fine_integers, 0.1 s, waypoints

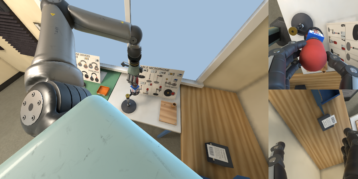R 407 -535 473, 0 0 -100, 0 100 0, 126, tips 0 -75 145, 23 74 147, 0 74 147, -23 74 147. L 452 310 320, -1 -2 -100, 99 15 -1, 50, tips 0 34 144, 23 -23 146, 0 -33 146, -23 -22 146. Base. Head 38 55. Camera 111 44 820, 45 36 -82, 62 -78 0
40740,-53507,47346,5,-31410,-17,12610,0,-7532,14509,2303,7364,14674,0,7364,14673,-2303,7365,14673,45226,30987,31988,20423,23811,-287,4961,0,3382,14404,2303,-2340,14625,0,-3350,14609,-2303,-2227,14633,0,0,0,6682,9589

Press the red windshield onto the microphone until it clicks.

40723,-53495,47347,5,-31418,-14,12610,0,-7528,14510,2303,7360,14675,0,7360,14675,-2303,7360,14675,45242,30987,30189,20431,23743,-305,3502,0,266,13299,2303,-464,14026,0,-1565,14210,-2303,-380,14037,6,-63,-12,6657,9587
